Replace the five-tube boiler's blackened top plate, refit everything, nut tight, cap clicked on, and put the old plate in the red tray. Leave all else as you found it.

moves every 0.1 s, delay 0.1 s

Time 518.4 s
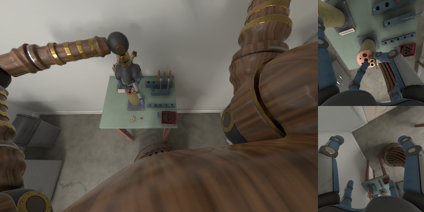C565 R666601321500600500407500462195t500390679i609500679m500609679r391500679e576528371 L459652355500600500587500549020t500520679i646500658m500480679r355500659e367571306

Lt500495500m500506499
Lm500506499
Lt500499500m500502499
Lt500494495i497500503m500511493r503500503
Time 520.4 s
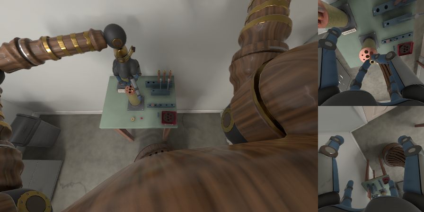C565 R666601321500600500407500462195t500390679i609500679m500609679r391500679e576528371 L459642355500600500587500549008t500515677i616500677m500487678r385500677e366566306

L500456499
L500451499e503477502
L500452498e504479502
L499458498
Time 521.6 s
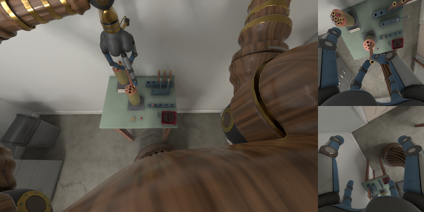C565 R666601321500600500407500462195t500390679i609500679m500609679r391500679e576528371 L459612355500600500587500549008t500515677i616500677m500487677r385500677e367550305

hold
hold
hold
hold
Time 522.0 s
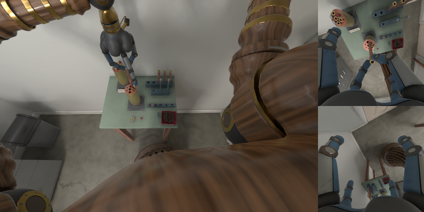C565 R666601321500600500407500462195t500390679i609500679m500609679r391500679e576528371 L459612355500600500587500549008t500515677i616500677m500487677r385500677e367550305

L500499499
L500499498
L500499498
L501499498
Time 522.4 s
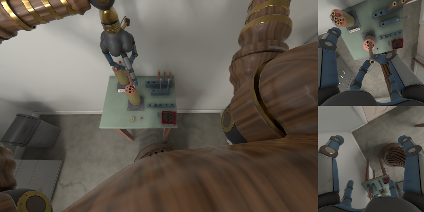C565 R666601321500600500407500462195t500390679i609500679m500609679r391500679e576528371 L459612355500600500587500549008t500515677i616500677m500487677r385500677e367550306

hold
L500499497
hold
hold
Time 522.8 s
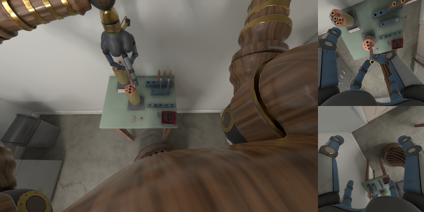C565 R666601321500600500407500462195t500390679i609500679m500609679r391500679e576528371 L459612355500600500587500549008t500515677i616500677m500487677r385500677e367550306

hold
hold
hold
hold
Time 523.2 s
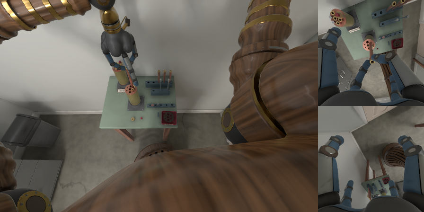C565 R666601321500600500407500462195t500390679i609500679m500609679r391500679e576528371 L459612355500600500587500549008t500515677i616500677m500487677r385500677e367550306

hold
hold
hold
hold
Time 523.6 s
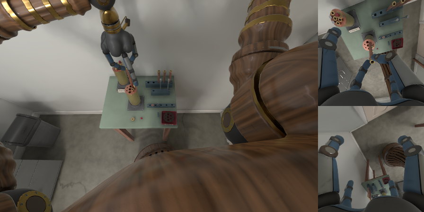C565 R666601321500600500407500462195t500390679i609500679m500609679r391500679e576528371 L459612355500600500587500549008t500515677i616500677m500487677r385500677e367550306

hold
hold
hold
hold
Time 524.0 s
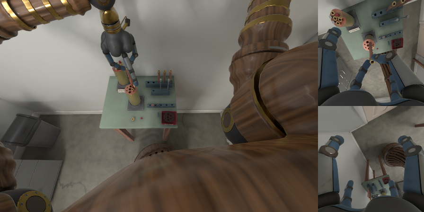C565 R666601321500600500407500462195t500390679i609500679m500609679r391500679e576528371 L459612355500600500587500549008t500515677i616500677m500487677r385500677e367550306

L500499498
hold
L500499497
L500499497
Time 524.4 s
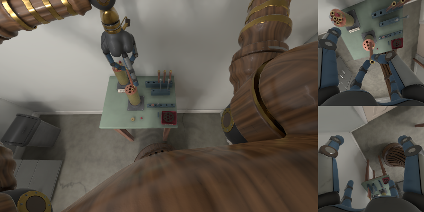C565 R666601321500600500407500462195t500390679i609500679m500609679r391500679e576528371 L459612355500600500587500549008t500515677i616500677m500487677r385500677e367550306

L500499497
L500499497
L500499497
L500499497
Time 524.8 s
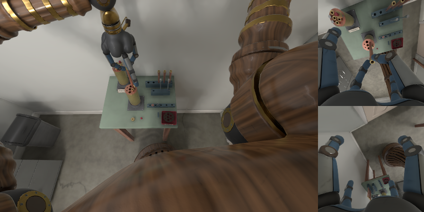C565 R666601321500600500407500462195t500390679i609500679m500609679r391500679e576528371 L460612354500600500587500549008t500515677i616500677m500487677r385500677e367550306

hold
hold
hold
hold
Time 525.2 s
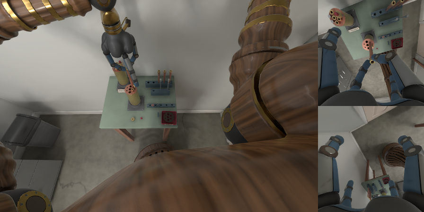C565 R666601321500600500407500462195t500390679i609500679m500609679r391500679e576528371 L460612354500600500587500549008t500515677i616500677m500487677r385500677e367550306

hold
hold
L499499497
L499500497
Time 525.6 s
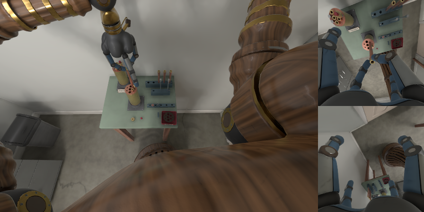C565 R666601321500600500407500462195t500390679i609500679m500609679r391500679e576528371 L460612354500600500587500549008t500515677i616500677m500487677r385500677e367550306

L499501497
L499502498
L499503498
L499503498
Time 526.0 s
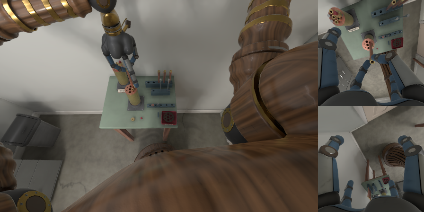C565 R666601321500600500407500462195t500390679i609500679m500609679r391500679e576528371 L460613354500600500587500549008t500514677i616500677m500487677r385500677e367550306

L499502498
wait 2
L499499499
L500497498
L500496498
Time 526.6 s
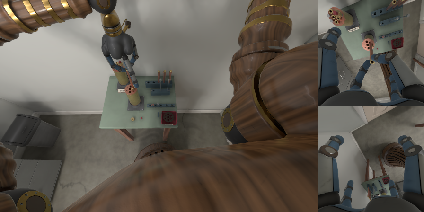C565 R666601321500600500407500462195t500390679i609500679m500609679r391500679e576528371 L460613354500600500587500549008t500514677i616500677m500487677r385500677e367550306

L499495498
L499496498
hold
Lm499522486
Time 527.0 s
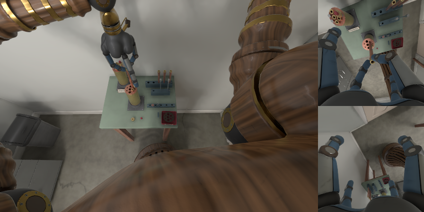C565 R666601321500600500407500462195t500390679i609500679m500609679r391500679e576528371 L460612353500600500587500549008t500515677i616500677m500487677r385500677e367549306

hold
hold
hold
hold
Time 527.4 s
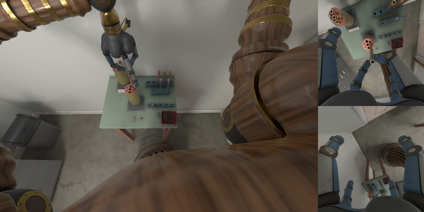C565 R666601321500600500407500462195t500390679i609500679m500609679r391500679e576528371 L460612353500600500587500549008t500514677i616500677m500487677r385500677e367549305

hold
hold
hold
hold
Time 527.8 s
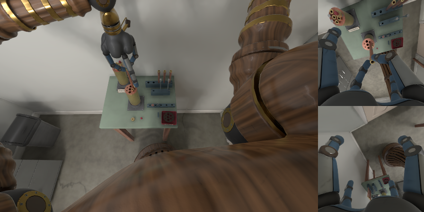C565 R666601321500600500407500462195t500390679i609500679m500609679r391500679e576528371 L460612353500600500587500549008t500514677i616500677m500487677r385500677e367549306

hold
L500500498
L500501498
L500502498
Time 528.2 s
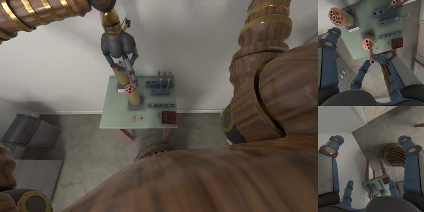C565 R666601321500600500407500462195t500390679i609500679m500609679r391500679e576528371 L460613353500600500587500549008t500514677i616500677m500487677r385500677e367550306

L499502499
L499503499
hold
hold
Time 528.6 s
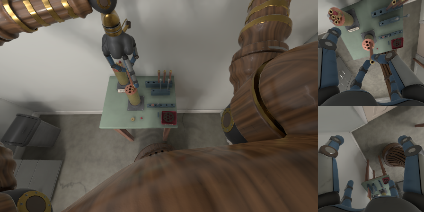C565 R666601321500600500407500462195t500390679i609500679m500609679r391500679e576528371 L460614354500600500587500549008t500514677i616500677m500487677r385500677e367550306

L499499498
L499497498
L500496498
L500495498
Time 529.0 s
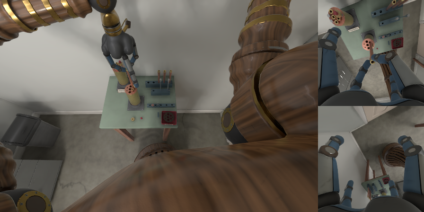C565 R666601321500600500407500462195t500390679i609500679m500609679r391500679e576528371 L460613353500600500587500549008t500514677i616500677m500487677r385500677e367550306

hold
L499497498
hold
hold
